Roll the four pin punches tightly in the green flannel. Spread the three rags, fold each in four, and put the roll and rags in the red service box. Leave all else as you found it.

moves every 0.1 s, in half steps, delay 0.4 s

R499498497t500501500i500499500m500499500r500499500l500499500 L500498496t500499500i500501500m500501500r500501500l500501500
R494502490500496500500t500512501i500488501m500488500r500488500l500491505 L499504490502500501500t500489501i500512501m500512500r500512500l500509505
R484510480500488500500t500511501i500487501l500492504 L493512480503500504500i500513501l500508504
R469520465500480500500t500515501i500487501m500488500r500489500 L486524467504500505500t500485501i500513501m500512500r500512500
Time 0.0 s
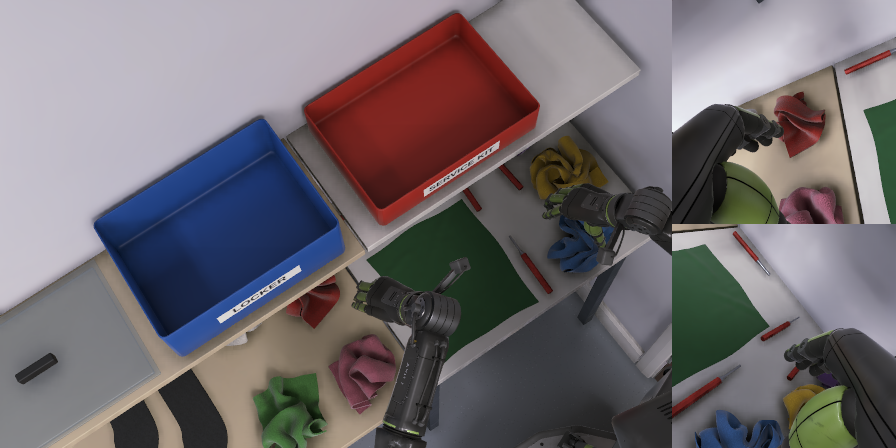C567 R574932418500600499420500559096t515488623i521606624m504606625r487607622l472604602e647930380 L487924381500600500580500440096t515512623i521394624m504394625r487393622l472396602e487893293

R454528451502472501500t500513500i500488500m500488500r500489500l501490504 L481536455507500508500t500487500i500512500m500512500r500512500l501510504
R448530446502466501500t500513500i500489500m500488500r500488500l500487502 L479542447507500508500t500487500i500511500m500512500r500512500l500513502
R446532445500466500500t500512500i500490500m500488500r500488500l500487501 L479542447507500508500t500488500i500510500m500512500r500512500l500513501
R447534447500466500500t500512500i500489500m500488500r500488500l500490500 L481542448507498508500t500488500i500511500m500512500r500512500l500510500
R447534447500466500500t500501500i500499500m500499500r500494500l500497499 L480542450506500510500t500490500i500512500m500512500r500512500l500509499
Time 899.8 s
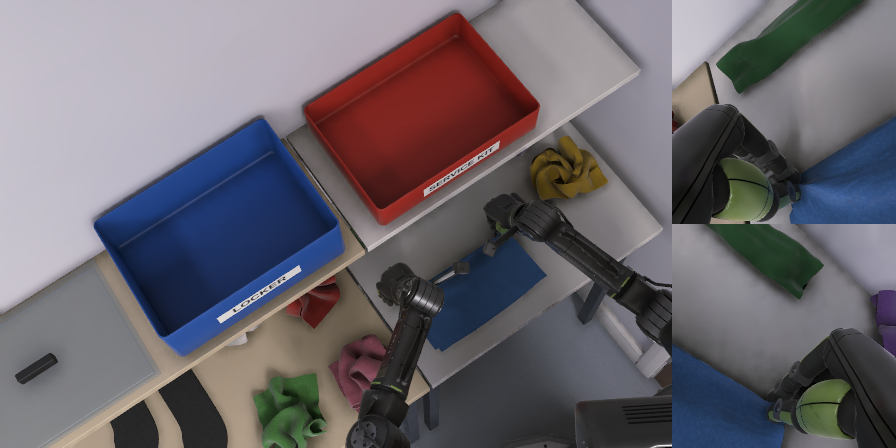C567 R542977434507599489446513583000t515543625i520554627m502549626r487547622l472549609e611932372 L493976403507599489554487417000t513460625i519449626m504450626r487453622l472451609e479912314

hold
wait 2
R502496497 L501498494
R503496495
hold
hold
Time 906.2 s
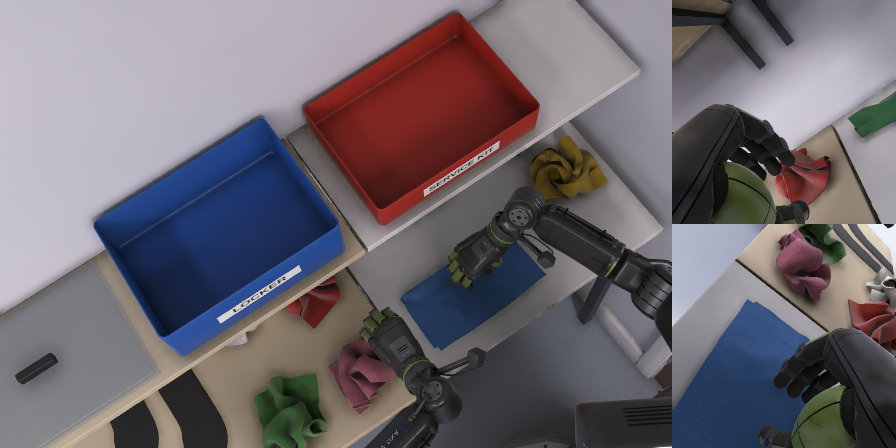C567 R529967407500600500415500448035t515522624i521572625m504572625r487573622l472574609e609924382 L484938374475588539547547425031t515477624i521430625m504430625r487429622l472428609e456910279

R504512497
R501506498
hold
hold
hold
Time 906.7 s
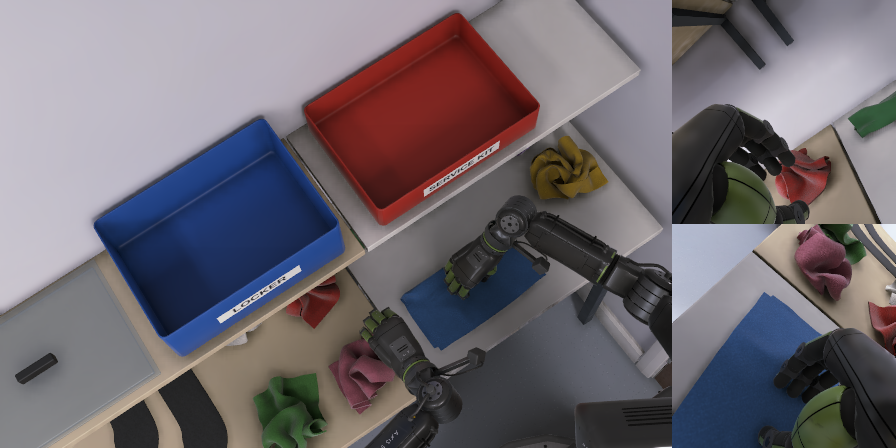C567 R527976405500600500418500443035t515522624i521572625m504572625r487573622l472574609e606925380 L484938374475588539547547425031t515477624i521430625m504430625r487429622l472428609e456910279

hold
hold
hold
R503496499
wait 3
R501500498
R501502498
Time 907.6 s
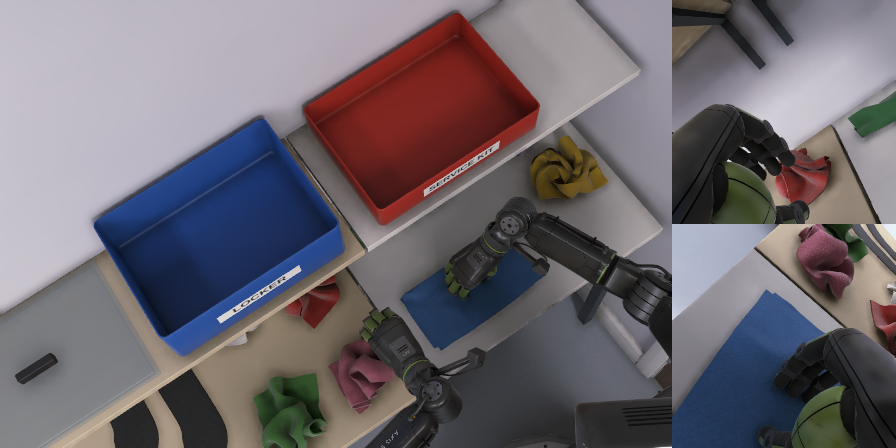C567 R527977405500600500418500443035t515522624i521572625m504572625r487573622l472574609e606925380 L484938374475588539547547425031t515477624i521430625m504430625r487429622l472428609e456910279

R501504498
R501504498
R501502498
R501502498
R501504498
R501504498
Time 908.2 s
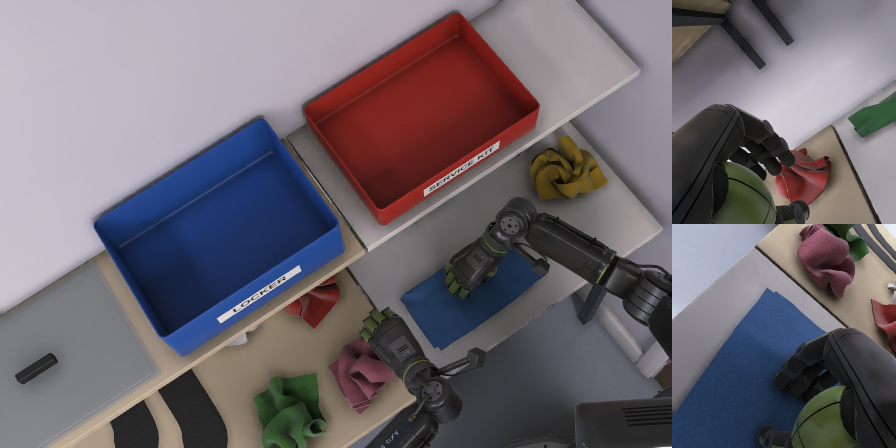C567 R527978405500600500418500443035t515522624i521572625m504572625r487573622l472574609e606925380 L484938374475588539547547425031t515477624i521430625m504430625r487429622l472428609e456910279

R503504499
hold
hold
Rm500501501
Ri500500501
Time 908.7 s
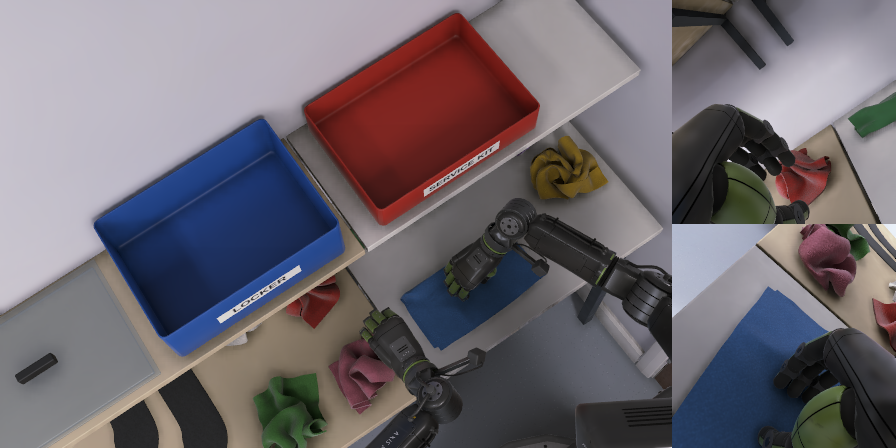C567 R527979405500600500418500443035t515522624i521572625m504571625r487573622l472574609e605926379 L484938374475588540547547425031t515477624i521430625m504430625r487429622l472428609e456910279

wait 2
Rt500504500i500494500m500495500r500495500l500494500
Ri500493500
Rt500504500m500495500r500495500
R503504499500500500500t500504500i500493499m500495500r500494500l500495500
Rt500504500i500493499m500495500r500495500l500495500
Rt500504500i500494500m500495500r500494500l500495500
R504504497t500505500i500495500m500495500r500494500l501495500
Rt500505500i500495500m500495500r500494500l501495500
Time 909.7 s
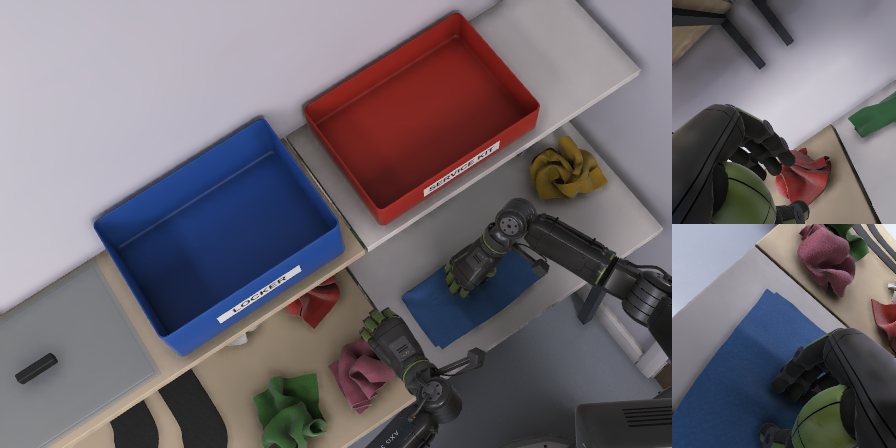C567 R527979405500600500418499443027t515525624i521566626m504567625r487568622l472569609e605925380 L484938374475588540547547425031t515477624i521430625m504430625r487429622l472428609e456910279

Rt500505500i500494500m500495500r500494500l500495500
Rt500506500i500494500m500495500r500494500l500496500
Rt500506500i500493500m500495500r500494500l500496500
R504504497t500507500i500492499m500494500r500494500l500495500
Rt500507500i500492498m500494500r500494500l500495500
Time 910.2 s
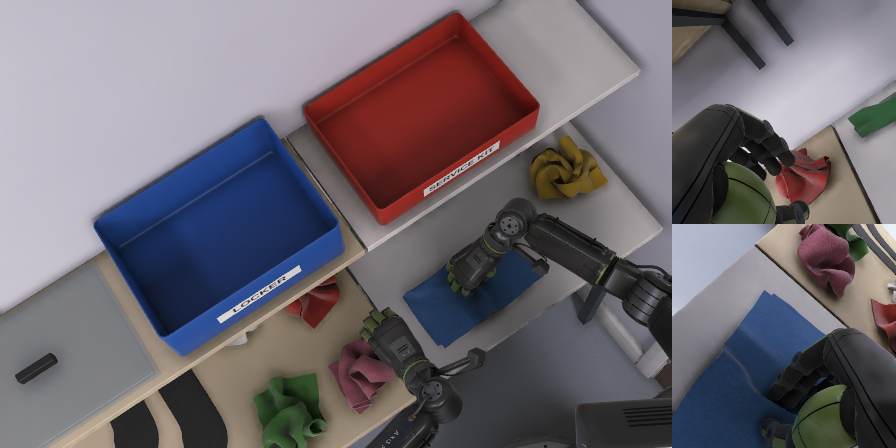C567 R527979405500600500418499443016t515529625i521559626m504560625r487559622l473561609e605926380 L484938374475588540547547425031t515477624i521430625m504430625r487429622l472428609e456910279

Rt500503499i500495498m500494499r500495499l500495500
Rt501507498i499494498m500498499l500495500
R503504499t502517495i499491497m500497498
Rt504527490i498486494m501495497
Rt505533486i497482492m501493496
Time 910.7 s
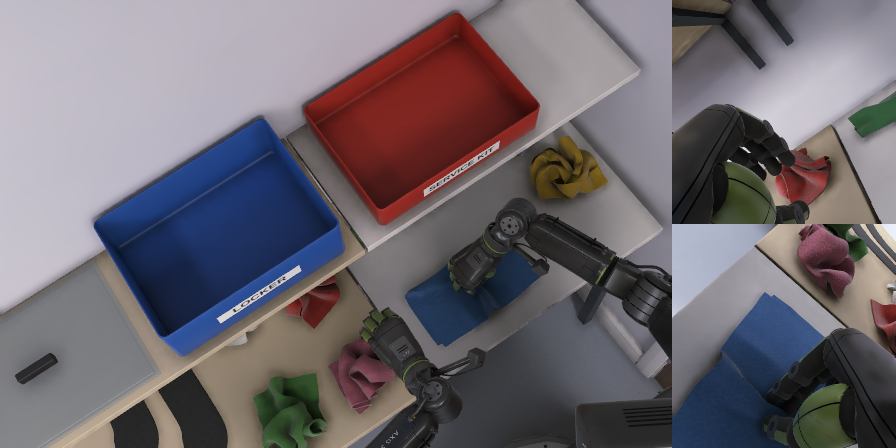C567 R527978405499600500418499443005t514532626i522553627m504552626r487550622l472554609e605926380 L484938374475588540547547425031t515477624i521430625m504430625r487429622l472428609e456910279

hold
hold
Rm500492496
hold
hold
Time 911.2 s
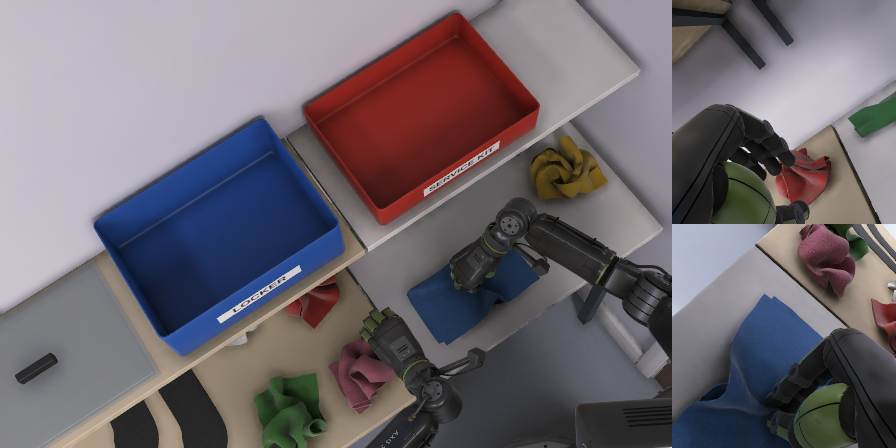C567 R527979405500600500418500443000t514537625i522548625m504550625r487547621l472549609e605925380 L484938374475588539547547425031t515477624i521430625m504430625r487429622l472428609e456910279

R502504497m502492496
hold
hold
hold
hold
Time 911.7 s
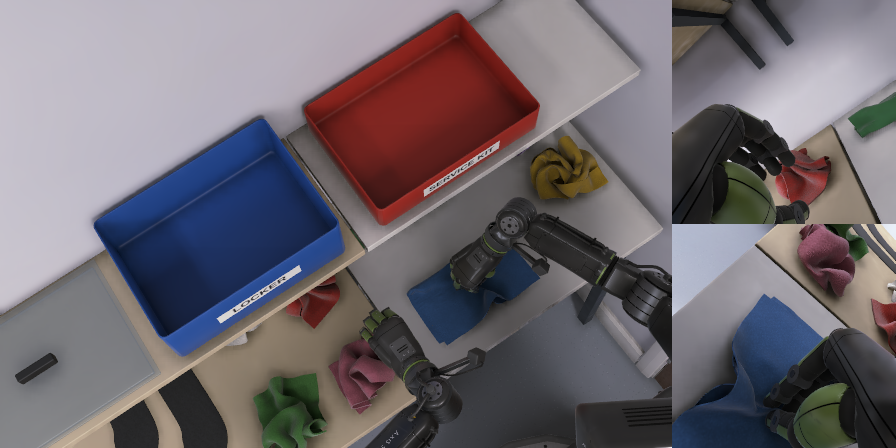C567 R527979405500600500418500443000t514537625i523548625m503550625r487547621l472549609e605925380 L484938374475588540547547425031t515477624i521430625m504430625r487429622l472428609e456910279

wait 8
R504496497
R504490497
R502480497
R502470497
R501466498
R501466498
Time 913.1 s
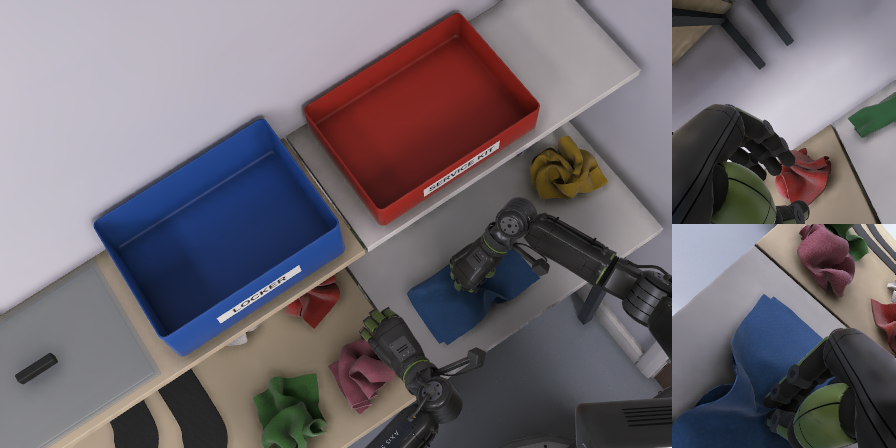C567 R527978405500600500418500443000t514537625i523548625m505550625r487547621l472549609e605925380 L484938374475588539547547425031t515477624i521430625m504430625r487429622l472428609e456910279

R501466498500502500500
R503468499
R503468499
R501468498
R501468498
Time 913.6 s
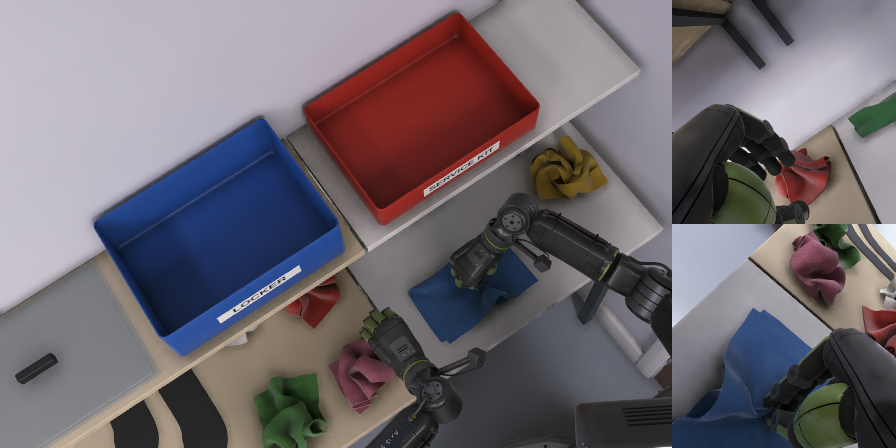C567 R527971405500600500418500443000t514537625i523548625m505550625r487547621l472549609e607924381 L484938374475588540547547425031t515477624i521430625m504430625r487429622l472428609e456910279

R503468499
R503474499
R501482498
R499490497
R501494498
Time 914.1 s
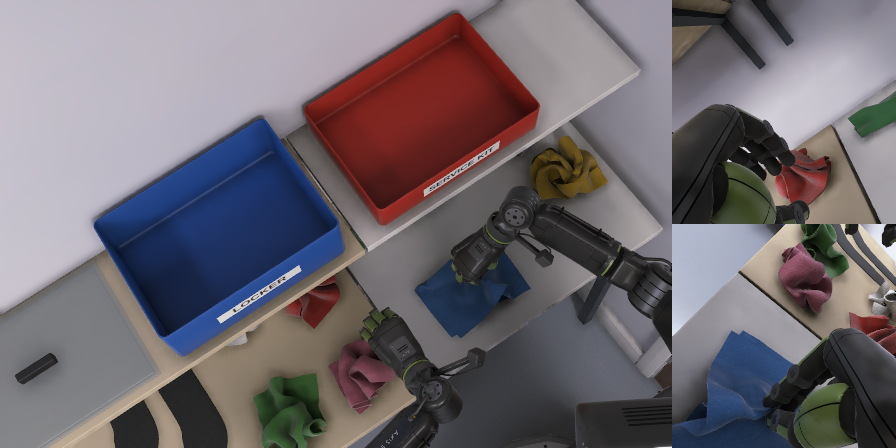C567 R527964405500600500418500443000t514537625i523548625m505550625r487547621l472549609e608923383 L484938374475588539547547425031t515477624i521430625m504430625r487429622l472428609e456910279

hold
hold
hold
R502484497
R502468497501502498500
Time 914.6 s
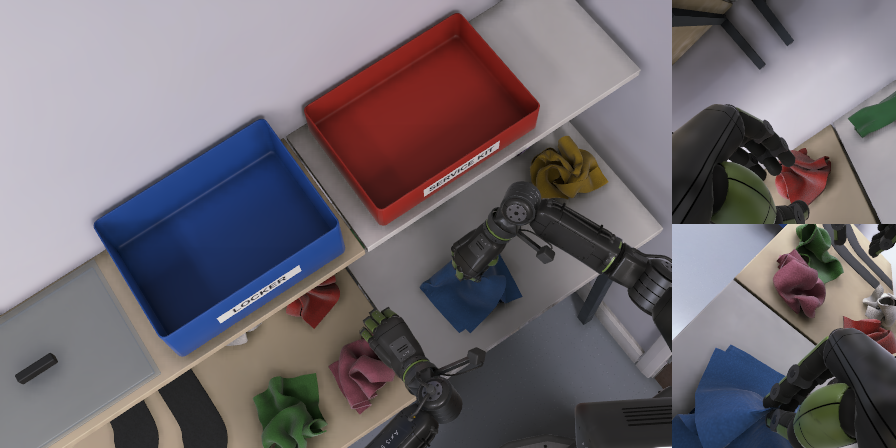C567 R527959405500600500418500443000t514537625i523548625m505550625r487547621l472549609e608922384 L484938374475588539547547425031t515477624i521430625m504430625r487429622l472428609e456910279

R504452497501504498500
R505444498502506501500
R506444497501510503500
R507450495499514502500
R510460494498520503500
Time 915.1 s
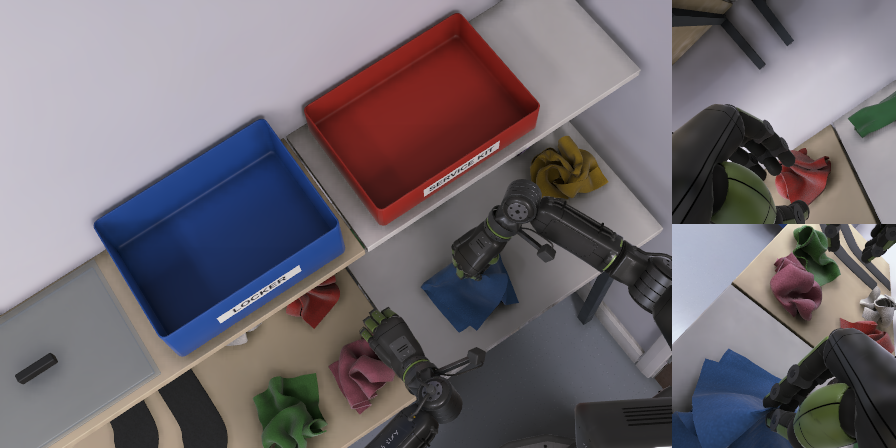C567 R527955405500600500417500444000t514537625i523548625m505550625r487547621l472549609e608921384 L484938374475588539547547425031t515477624i521430625m504430625r487429622l472428609e456910279

R512468495499524506500
R514474496498528508500
R514478496496530507500
R515480494496532507500
R515482494498532508500
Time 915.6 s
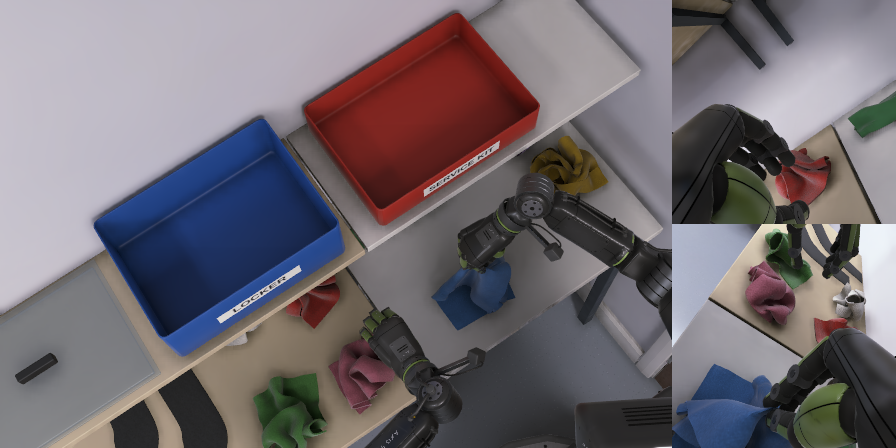C567 R529942404498600500410498456000t514537625i523548625m505550625r487547621l472549609e611919386 L484938374475588539547547425031t515477624i521430625m504430625r487429622l472428609e456910279

R515486494501532507500
R515488494501532507500
R516492495502532505500
R517496498502532505500
R515496497502530505500
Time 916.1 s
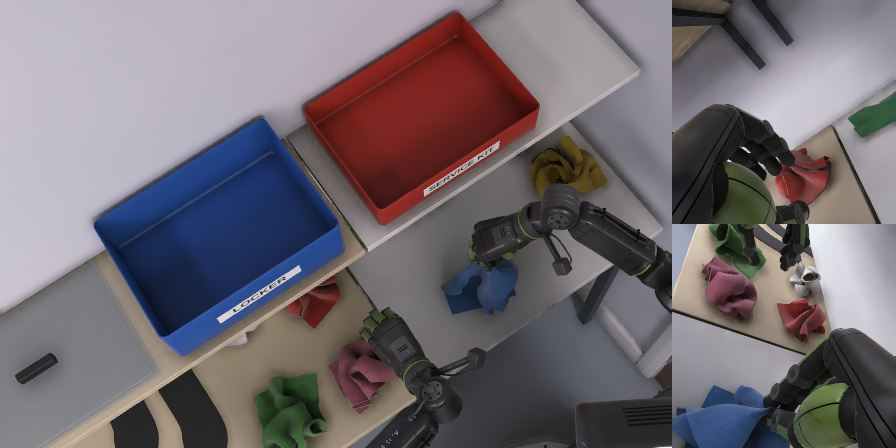C567 R532936404491600499402491484000t514537625i523548625m505549625r487547621l472549609e620923383 L484938374475588539547547425031t515477624i521430625m504430625r487429622l472428609e456910279

R516496495502530505500
R516498495502532505500
R518498496502532505500
R516498495502532505500
R516498495503532506500
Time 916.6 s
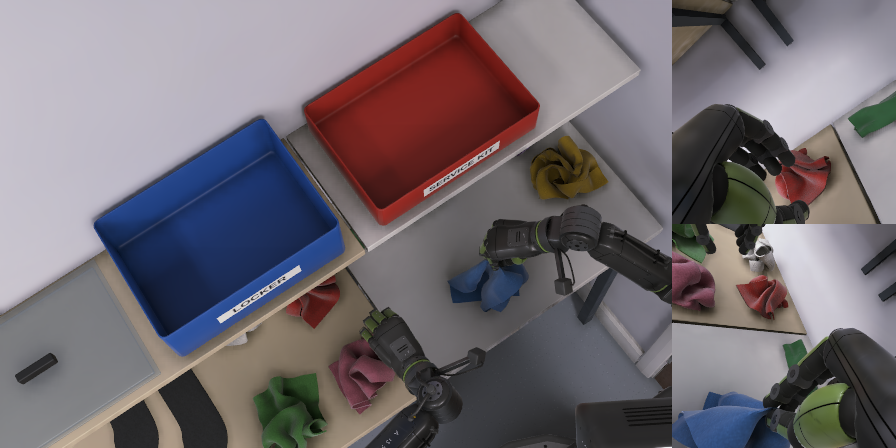C567 R536935403486599503402485511000t514538625i523548625m505549625r487547621l472549609e628927377 L484938374475588539547547425031t515477624i521430625m504430625r487429622l472428609e456910279

R515498497503532506500
R517496498502532505500
R518496496502532505500
R521498496503532504500
R524498495503532502500
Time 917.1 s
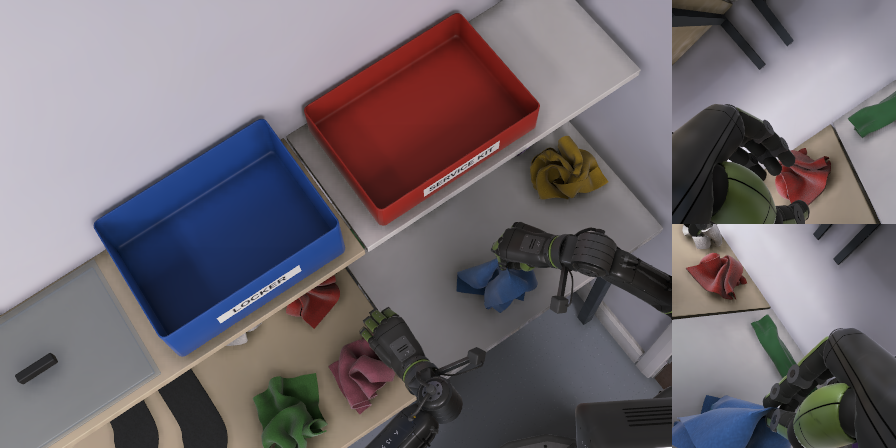C567 R541935403482598511412479543000t514538625i523548625m505549625r487547621l472549609e632932370 L484938374475588539547547425031t515477624i521430625m504430625r487429622l472428609e456910279

R526498494503532502500
R528500495503530504500
R527500497501530503500
R524498498502526501500
R515498497502518501500
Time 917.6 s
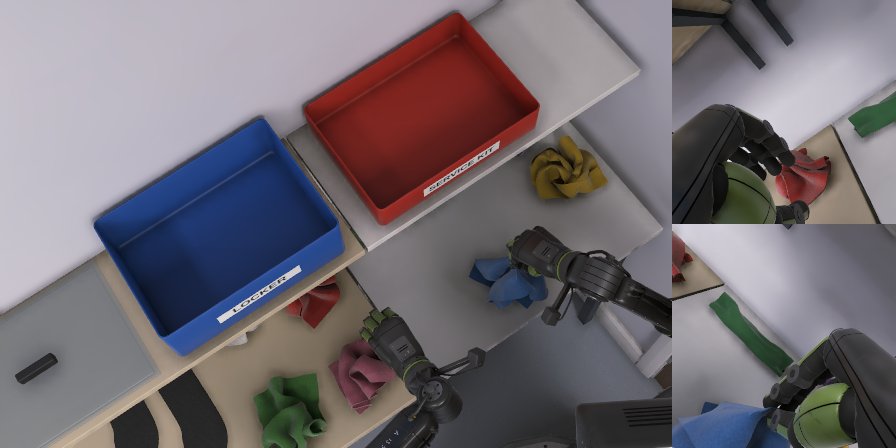C567 R546935403482597518430475567000t514538625i523548625m505549625r487547621l472549609e632937362 L484938374475588539547547425031t515477624i521430625m504430625r487429622l472428609e456910279

R508498498
R504498497501504498500
R503498499
hold
hold
